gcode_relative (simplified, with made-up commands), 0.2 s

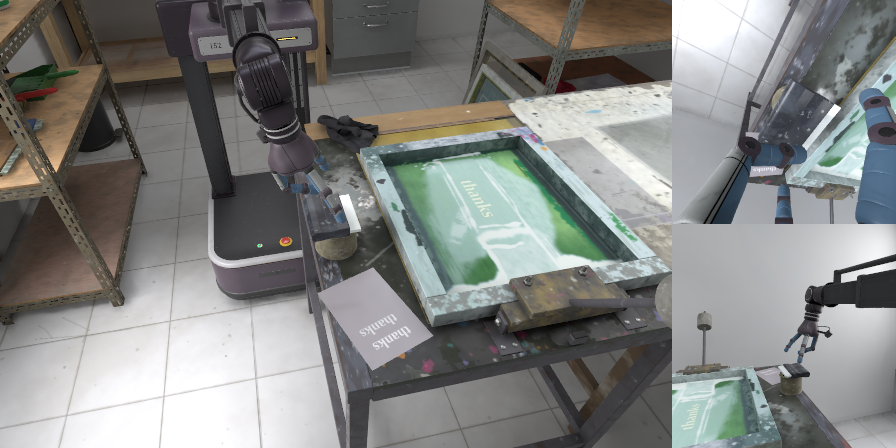R 752 92 134, 0 22 -98, 1 98 22, 121, tips 0 18 125, 81 46 141, -81 47 141. Camera 1415 21 678, -72 13 -68, 20 98 -2

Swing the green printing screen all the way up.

G91 G1 X-8.2 Y19.8 Z-0.1 A0.0 B0.0 C0.0 S80.9
M100 (thumb) 0.0 -62.1 22.1
M100 (index) -30.0 -17.1 6.1
M100 (middle) 29.8 -16.8 6.0
